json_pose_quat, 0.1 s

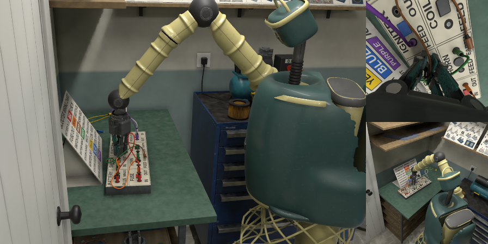R 721 10 73, -1 0 -100, -92 40 1, 11. Base. Camera 211 1372 813, 16 -91 -38, -98 -19 4
{"arm": {"position": [0.721, 0.010, 0.073], "rotation": [0.002, 0.550, -0.835, -0.004], "gripper": 0.011}, "base": [0.000, 0.000, 0.000]}

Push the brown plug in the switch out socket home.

{"arm": {"position": [0.721, 0.010, 0.070], "rotation": [0.002, 0.550, -0.835, -0.003], "gripper": 0.000}}
